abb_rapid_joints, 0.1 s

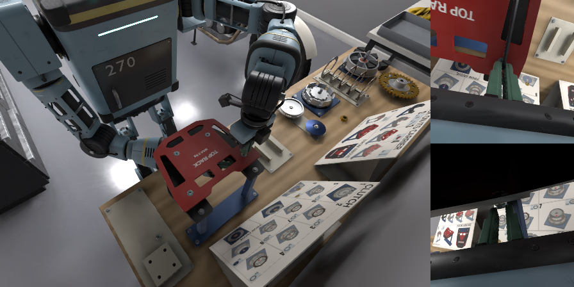R joints 26 -2 -45 78 43 28 -37, 516 84 166, 81 43 41, 47 -88 0, 13. L joints 105 20 -90 79 94 -92 -119, 521 86 253, 0 0 -100, -2 100 0, 5. Torso joints 504. Base. Camera 717 -216 771, -42 39 -82, 63 77 5
T_ROB_R: MoveAbsJ [26.4,-2.4,-45.1,78.0,42.7,28.4,-36.9], vmax, fine, tool0;
T_ROB_R: g_MoveTo 12.6;
T_ROB_L: MoveAbsJ [105.2,19.9,-89.5,79.4,93.5,-92.3,-119.0], vmax, fine, tool0;
T_ROB_L: g_MoveTo 4.5;
Set_torso [504.2];
Set_base [0.0,0.0,0.0];

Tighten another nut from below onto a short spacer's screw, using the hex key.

T_ROB_R: MoveAbsJ [28.2,0.1,-47.2,78.4,42.8,27.9,-33.7], vmax, fine, tool0;
T_ROB_R: g_MoveTo 0.2;
T_ROB_L: MoveAbsJ [105.0,19.8,-89.3,79.2,93.5,-92.5,-148.2], vmax, fine, tool0;
T_ROB_L: g_MoveTo 0.0;
Set_base [0.0,-0.1,0.0];
